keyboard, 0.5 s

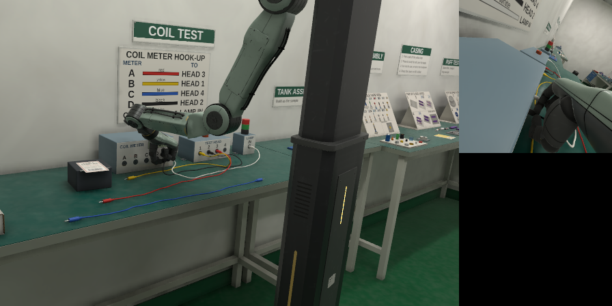R -230 481 1623, -3 98 19, 75 -10 66, 0, tips 21 46 128, 26 65 131, 8 54 75, -13 52 68. Base. Camera 510, 2 25 97, 100 -8 0

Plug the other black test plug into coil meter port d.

> d5 s4
